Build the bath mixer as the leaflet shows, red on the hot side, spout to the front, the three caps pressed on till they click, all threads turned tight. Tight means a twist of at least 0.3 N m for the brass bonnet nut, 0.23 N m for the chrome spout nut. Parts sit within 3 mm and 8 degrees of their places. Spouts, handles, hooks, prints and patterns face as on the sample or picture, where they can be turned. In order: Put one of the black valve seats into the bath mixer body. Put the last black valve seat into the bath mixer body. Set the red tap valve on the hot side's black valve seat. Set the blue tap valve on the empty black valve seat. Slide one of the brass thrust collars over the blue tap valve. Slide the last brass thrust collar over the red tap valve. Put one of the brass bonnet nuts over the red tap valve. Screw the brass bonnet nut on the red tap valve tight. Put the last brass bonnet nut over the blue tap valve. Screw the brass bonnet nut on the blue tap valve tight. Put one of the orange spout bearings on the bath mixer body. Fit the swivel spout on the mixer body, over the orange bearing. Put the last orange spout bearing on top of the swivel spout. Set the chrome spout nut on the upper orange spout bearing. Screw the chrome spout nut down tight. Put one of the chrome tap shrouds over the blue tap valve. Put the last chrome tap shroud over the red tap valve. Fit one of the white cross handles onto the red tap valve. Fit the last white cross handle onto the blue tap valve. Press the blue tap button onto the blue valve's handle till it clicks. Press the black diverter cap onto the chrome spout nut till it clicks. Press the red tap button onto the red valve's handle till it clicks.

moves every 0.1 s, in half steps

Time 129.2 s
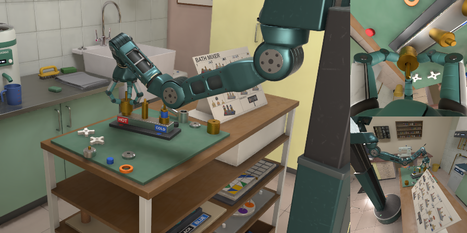C520 R456612596500600500480500402041t500469637i524514636m476514636e503584545

R500498500500600500500
R500500500500600500500
R500498500500580500500t500505498i494497497m506496497
R500500500500546500500t500500501i499500500m501500500
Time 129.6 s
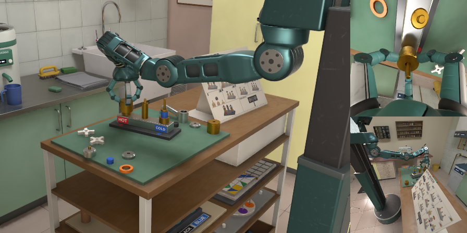C520 R456612596500600500427501432041t500469638i524514636m476514636e497568548

R500500500500496500500t500499500i501500500m499500500
R500500500500446500500t500498500i501501500m499501500
R500502500500414500500t500498500i502501500m498501500
R500502500500400500500t500498501
